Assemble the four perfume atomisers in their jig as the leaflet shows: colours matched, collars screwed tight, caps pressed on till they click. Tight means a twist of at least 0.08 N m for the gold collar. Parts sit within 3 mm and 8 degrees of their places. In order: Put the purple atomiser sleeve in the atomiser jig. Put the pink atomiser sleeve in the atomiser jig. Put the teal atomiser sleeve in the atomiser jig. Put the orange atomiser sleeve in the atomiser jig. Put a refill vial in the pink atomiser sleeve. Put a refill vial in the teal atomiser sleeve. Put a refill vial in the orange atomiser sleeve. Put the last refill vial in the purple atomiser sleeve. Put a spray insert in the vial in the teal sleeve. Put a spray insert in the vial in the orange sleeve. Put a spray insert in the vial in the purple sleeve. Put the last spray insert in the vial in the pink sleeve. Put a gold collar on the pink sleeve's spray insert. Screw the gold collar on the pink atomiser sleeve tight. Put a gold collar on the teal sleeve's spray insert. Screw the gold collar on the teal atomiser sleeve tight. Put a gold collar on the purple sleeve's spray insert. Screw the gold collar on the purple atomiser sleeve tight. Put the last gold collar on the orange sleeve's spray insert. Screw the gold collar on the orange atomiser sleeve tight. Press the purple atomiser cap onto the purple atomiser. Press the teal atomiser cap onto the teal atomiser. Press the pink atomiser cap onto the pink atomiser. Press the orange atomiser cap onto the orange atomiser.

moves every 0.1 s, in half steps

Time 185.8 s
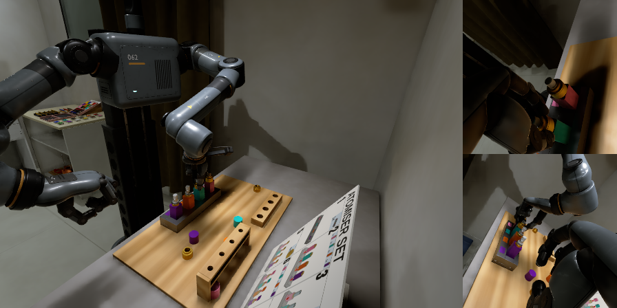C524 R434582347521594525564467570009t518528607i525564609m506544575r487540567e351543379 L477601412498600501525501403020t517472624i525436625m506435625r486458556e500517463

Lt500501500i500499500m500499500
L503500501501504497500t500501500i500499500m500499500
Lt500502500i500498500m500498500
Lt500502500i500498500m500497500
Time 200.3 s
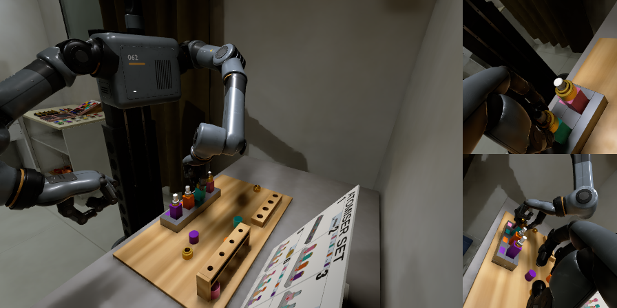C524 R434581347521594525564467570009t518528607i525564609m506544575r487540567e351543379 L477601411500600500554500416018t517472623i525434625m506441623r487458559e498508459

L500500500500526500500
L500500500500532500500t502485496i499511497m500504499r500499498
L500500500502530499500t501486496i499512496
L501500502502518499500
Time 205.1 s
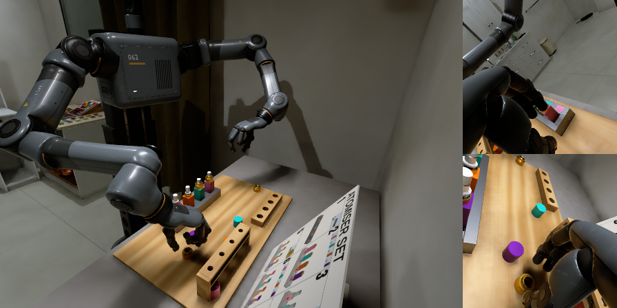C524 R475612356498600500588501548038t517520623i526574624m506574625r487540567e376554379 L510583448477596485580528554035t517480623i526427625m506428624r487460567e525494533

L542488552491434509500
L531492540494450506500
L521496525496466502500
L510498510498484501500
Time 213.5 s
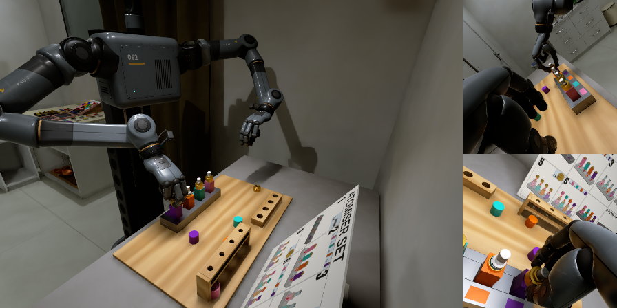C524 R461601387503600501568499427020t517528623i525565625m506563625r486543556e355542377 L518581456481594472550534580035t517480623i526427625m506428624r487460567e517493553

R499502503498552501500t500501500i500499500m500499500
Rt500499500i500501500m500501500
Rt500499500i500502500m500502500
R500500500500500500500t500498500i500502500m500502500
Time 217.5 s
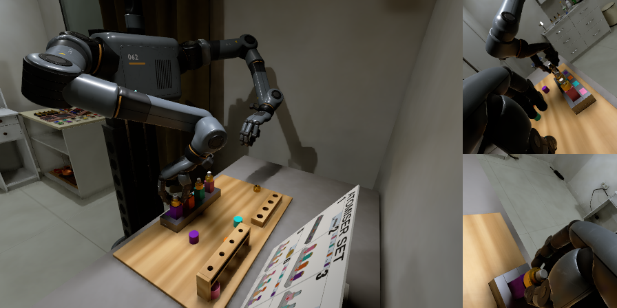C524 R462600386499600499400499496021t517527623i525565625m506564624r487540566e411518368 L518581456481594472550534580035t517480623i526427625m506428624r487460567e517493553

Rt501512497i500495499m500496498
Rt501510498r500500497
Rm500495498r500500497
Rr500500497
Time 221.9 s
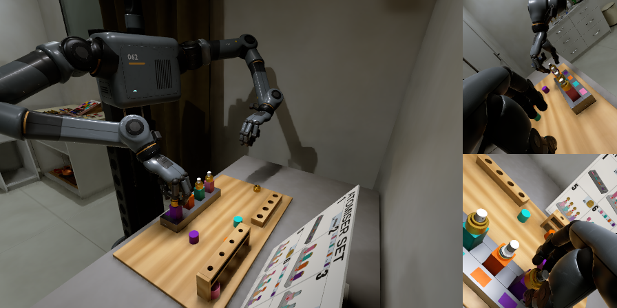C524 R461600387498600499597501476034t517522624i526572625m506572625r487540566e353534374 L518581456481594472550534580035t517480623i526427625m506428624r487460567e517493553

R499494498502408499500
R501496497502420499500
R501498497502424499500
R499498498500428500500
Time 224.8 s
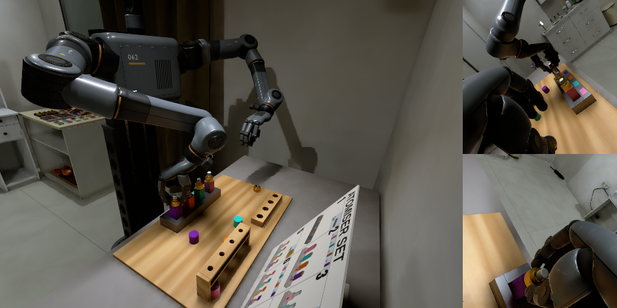C524 R462601386499600498400499496021t517527623i525565625m506564625r487540563e410518368 L518581456481594472550534580035t517480623i526427625m506428624r487460567e517493553

Ri500494498r500500497
Rr500500497
Rt501509498r500500497
R500500500502510499500
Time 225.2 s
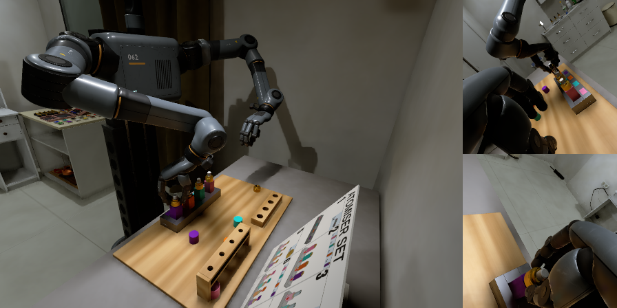C524 R462601386499600498400499497020t516527623i525565625m506563624r487540559e410518368 L518581456481594472550534580035t517480623i526427625m506428624r487460567e517493553

R500500500502548499500r500501498e494498497
R500500500500586500500
R500500500500602500500t502510498r500501499
R497500499502606499500t502511498i499494499m500496499r500501499
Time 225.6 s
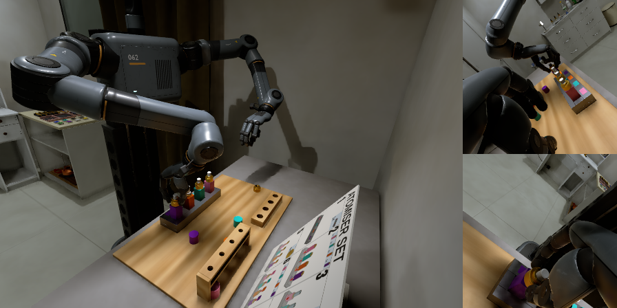C524 R462601386499600498418500557020t516527623i525565625m506563624r487541558e406519366 L519581456481594472550534580035t517480623i526427625m506428624r487460567e517493553

R497500499502606499500r500501499e443496483
R497500499502606499500r500501499
R498502501502606499500t501511497
R498502501502606499500
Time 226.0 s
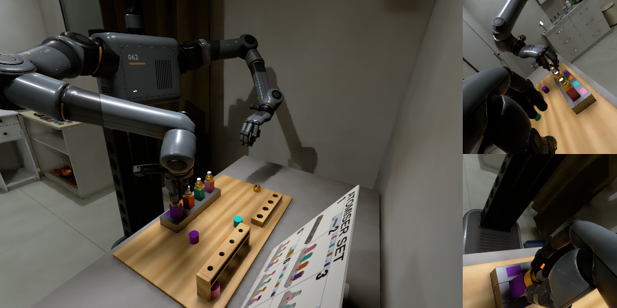C524 R461601386498600499485501599020t516528624i525565625m506563624r486543557e392518363 L518581456481594472550534580035t517480623i526427625m506428624r487460567e517493553

R497500499502606499500e414476492
R497502499502604499500
R498502501499602498500
R498502501499598498500
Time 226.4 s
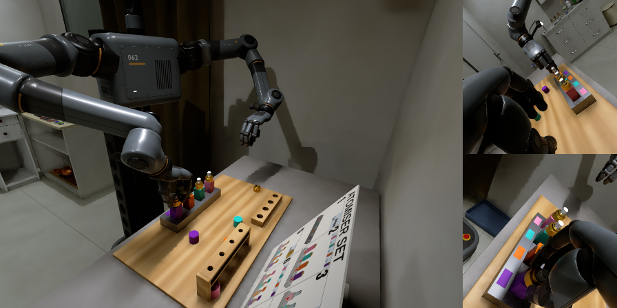C524 R461601386498600499559502581020t516528623i525565625m506563624r486543556e374513363 L518581456481594472550534580035t517480623i526427625m506428624r487460567e517493553

R498502501501586497500
R496502502501570497500
R497502504499564498500e450516513
R498502505500564500500e443550520
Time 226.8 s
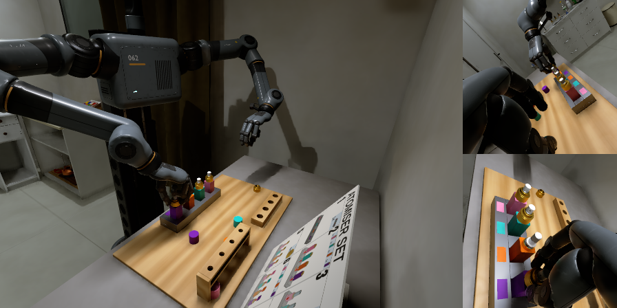C524 R461601386498600499593502538020t516528623i525565625m506563624r486543556e363511365 L519581456481594472550534580035t517480623i526427625m506428624r487460567e517493553

R497500504501568497500e442568527
R499502503499570498500
R499502503497580499500
R501502502497596499500
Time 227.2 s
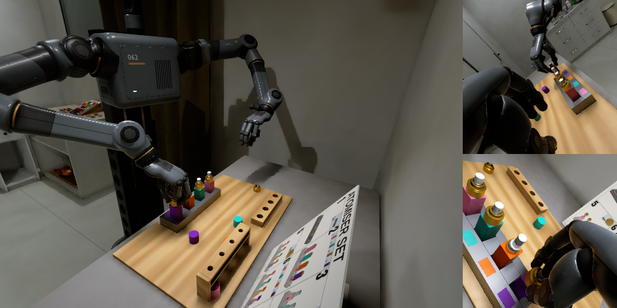C524 R461601387498600500598502480020t516528623i525565625m506563624r486543556e354526370 L518581456481594472550534580035t517480623i526427625m506428624r487460567e517493553

R501502502499606498500
R500500500499604498500t502509498
R500500500497574499500t501504499i500497499m500498499
R501500502496532502500t500499500i500501500m500501500
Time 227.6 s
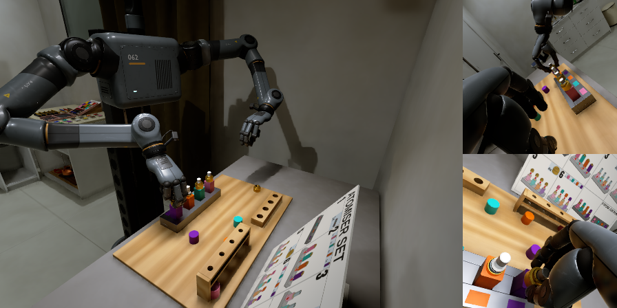C524 R462601387500600500568500426021t516527623i525565625m506564624r486543556e357546378 L518581456481594472550534580035t517480623i526427625m506428624r487460567e517493553

R499500503498508501500
Rt500499500i500502500m500502500
Rt500498500i500502500m500502500
Rt500496500i500504500m500504500
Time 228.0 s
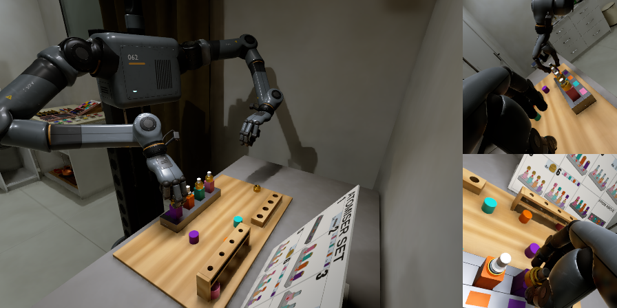C524 R461601387500600500567500425025t516526623i525568625m506566625r486543556e358547379 L518581456481594472550534580035t517480623i526427625m506428624r487460567e517493553

Rt500495500i501506500m500506500r500499504
Rt501497500i500504500r500498506
Rr500498508
R500498500500498500500
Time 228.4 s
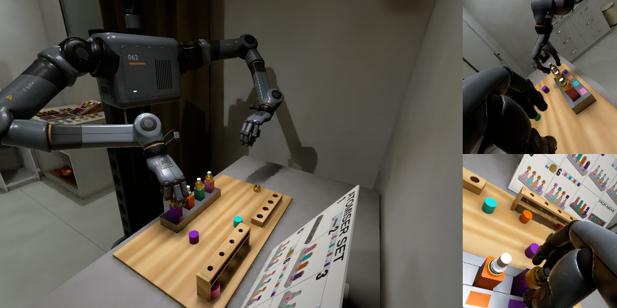C524 R462601387500600500567500426034t517522623i526573625m506572625r487540564e358547379 L518581456481594472550534580035t517480623i526427625m506428624r487460567e517493553

R500496500500468500500r500500504
R500492500500426500500
R499492498500400500500e470394462
R497492499500394500500
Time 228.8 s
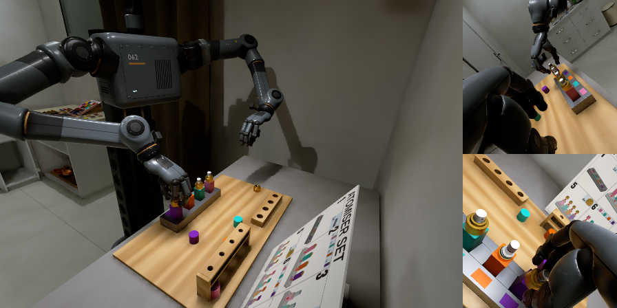C524 R461600387499600499596501473034t517521623i526573625m506572625r487540566e353534374 L518580456481594472550534580035t517480623i526427625m506428624r487460567e517493553

R499494498500404500500
R501496497502416499500
R501498497502424499500
R500498496502430499500
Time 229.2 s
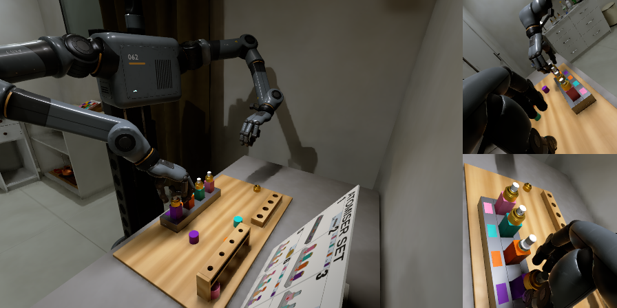C524 R461600387499600499594502535034t517521623i526573625m506572625r487540566e358516367 L518581456481594472550534580035t517480623i526427625m506428624r487460567e517493553

R498498496500430500500
R499498498500428500500
R500498500501416502500
R503498501501402502500
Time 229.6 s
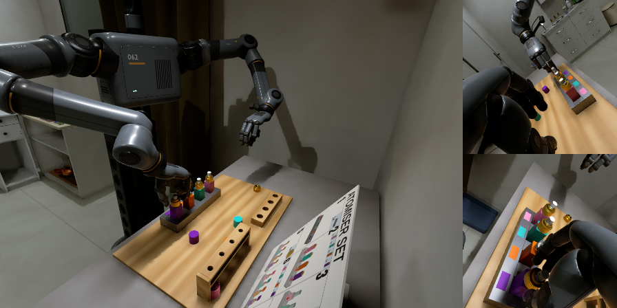C524 R460600386499600498565502576034t517521623i526573625m506572625r487540566e368514364 L518581456481594472550534580035t517480623i526427625m506428624r487460567e517493553

R504498503503394501500
R503498501501394502500
R500498500501392502500e592522502
R500498500499392503500
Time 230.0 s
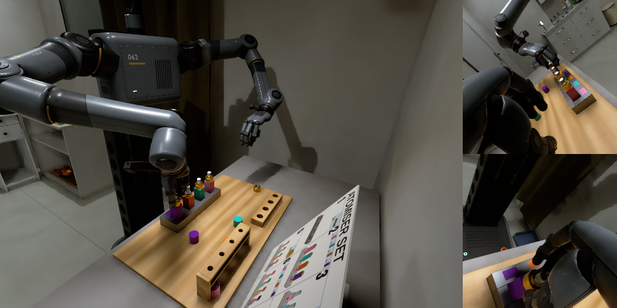C524 R461600386500600499481501598034t517521623i526573625m506572625r487540566e385521363 L518581456481594472550534580035t517480623i526427625m506428624r487460567e517493553

R503498501498394501500
R503500501498394501500e578506514
R500502500499394503500
R500504500498392501500
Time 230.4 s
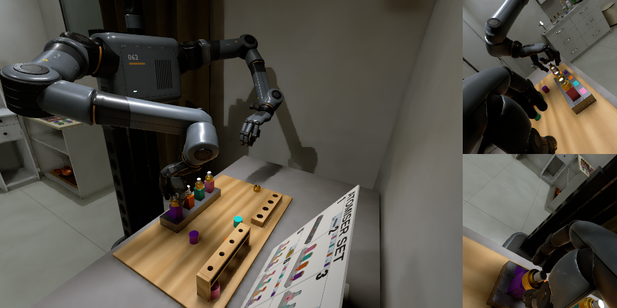C524 R461600386500600500417500555034t517521623i526573625m506572625r487540566e401522366 L518581456481594472550534580035t517480623i526427625m506428624r487460567e517493553

R501508502498392501500e552480513
R501508502498396501500t500501500i500496499m500498500e546468509
R500504500498430501500t500505500i499493499m500495500e526482506
R498504501498472501500m500495500
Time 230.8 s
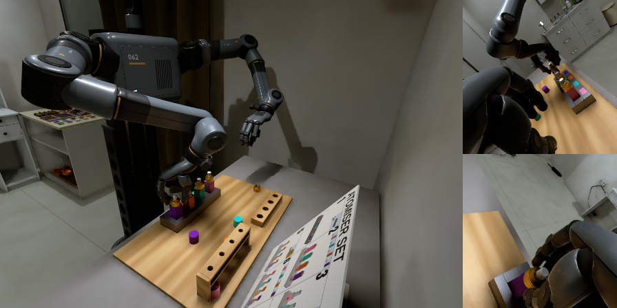C524 R462601386499600499400499497028t517524623i525568624m506569625r487540566e410519368 L518581457481594472550534580035t517480623i526427625m506428624r487460567e517493553

Rt500504500i500496500m500495500
Rt500504500i500496500m500495500
Rt500499500i500501500m500495500
Rm500495500
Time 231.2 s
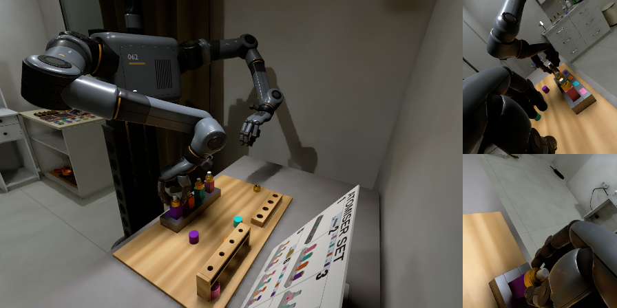C524 R461601386499600499400499496023t517525624i525566625m506563625r487540566e410519368 L518581456481594472550534580035t517480623i526427625m506428624r487460567e517493553

Rt500501500i500499500m500499500
Rt501507499i500496500m500499499r500500499
Rr500500497
hold
